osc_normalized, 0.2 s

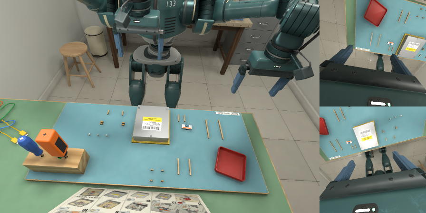R 417 -20 378, 0 0 -100, 0 -100 0, 110. L 477 341 320, 0 0 -100, 0 -100 0, 110. Base. Camera 860 63 662, -64 -2 -77, -8 100 4

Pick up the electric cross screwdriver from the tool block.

[0.000, 0.000, 0.000, 0.000, 0.000, 0.000, -1.00, 0.000, 0.000, 0.000, 0.000, 0.000, 0.000, -1.00, 0.178, 0.028, 0.049]
